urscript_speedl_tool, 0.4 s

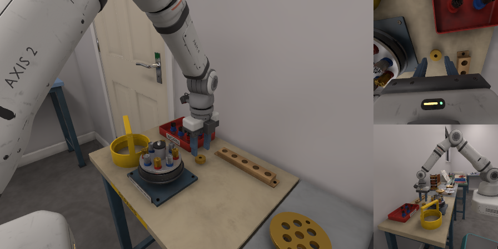R 41 388 556, 0 100 0, 77 0 64, 44. Base. Camera 1243, -1 47 88, 100 1 0

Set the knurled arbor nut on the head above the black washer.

speedl(in_tool([0.003, 0.002, 0.033, 0.00, 0.00, 0.00]), a=5)
rq_move(153)
set_base([0.000, 0.000, 0.000])
